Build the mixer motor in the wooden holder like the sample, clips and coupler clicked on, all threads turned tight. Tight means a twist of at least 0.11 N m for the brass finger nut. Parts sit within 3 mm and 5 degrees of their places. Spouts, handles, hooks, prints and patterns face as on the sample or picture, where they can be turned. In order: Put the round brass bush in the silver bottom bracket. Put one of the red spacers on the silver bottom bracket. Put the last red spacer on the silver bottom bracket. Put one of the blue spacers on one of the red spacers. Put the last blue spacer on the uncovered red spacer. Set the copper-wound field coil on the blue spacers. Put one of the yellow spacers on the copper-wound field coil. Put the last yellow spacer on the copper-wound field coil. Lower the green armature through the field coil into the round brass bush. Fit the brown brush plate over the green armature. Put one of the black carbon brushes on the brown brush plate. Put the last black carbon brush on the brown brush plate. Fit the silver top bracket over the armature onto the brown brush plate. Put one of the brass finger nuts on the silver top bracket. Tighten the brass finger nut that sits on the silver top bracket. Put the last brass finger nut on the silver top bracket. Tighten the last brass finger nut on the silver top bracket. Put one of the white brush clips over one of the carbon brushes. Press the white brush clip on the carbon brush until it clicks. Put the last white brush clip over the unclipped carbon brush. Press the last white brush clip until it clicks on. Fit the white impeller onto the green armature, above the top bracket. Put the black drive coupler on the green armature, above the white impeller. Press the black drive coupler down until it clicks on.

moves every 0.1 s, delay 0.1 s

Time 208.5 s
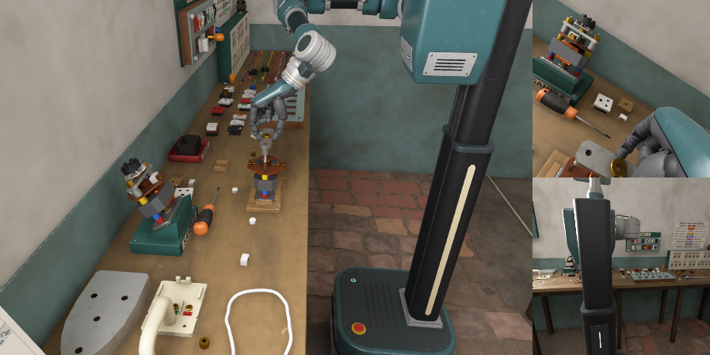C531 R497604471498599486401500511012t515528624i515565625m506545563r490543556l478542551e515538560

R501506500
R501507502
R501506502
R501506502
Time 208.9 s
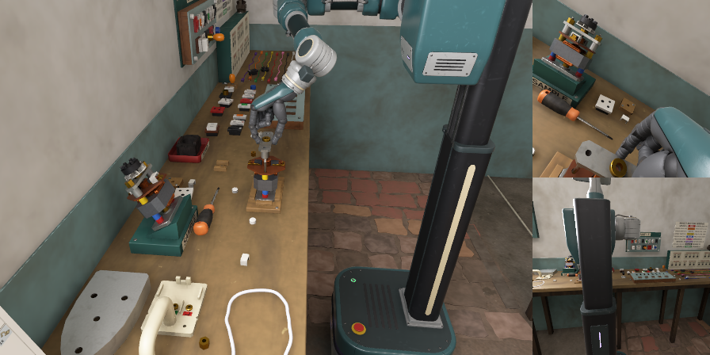C531 R497606471497599485401498511012t515528624i515565625m506545563r490543556l478542551e515539559

R501506501
R501506501
R501506502
R501506502
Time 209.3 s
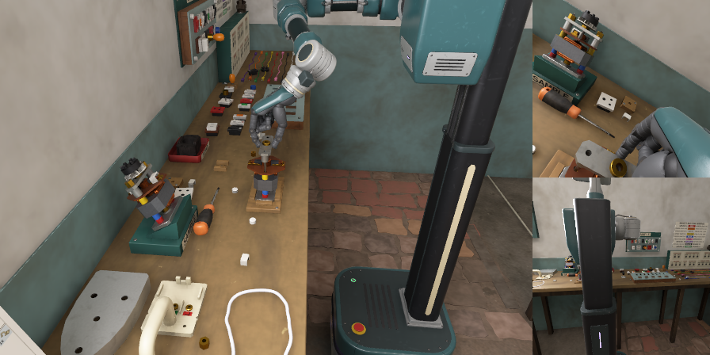C531 R497609470497599485401498511012t515528624i515565625m506545563r490543556l478542551e515541558

R501506502
R501506501
R501506501
R501506501
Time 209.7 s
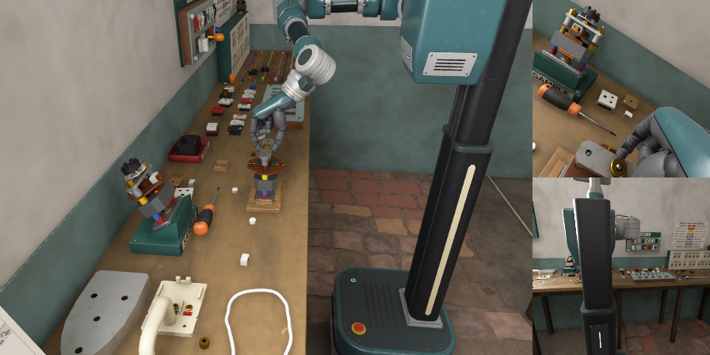C531 R497611471497599485401498511012t515528624i515565625m506545563r490543556l478542551e515542558

R501506502
R501506502
R501506502
R501506501
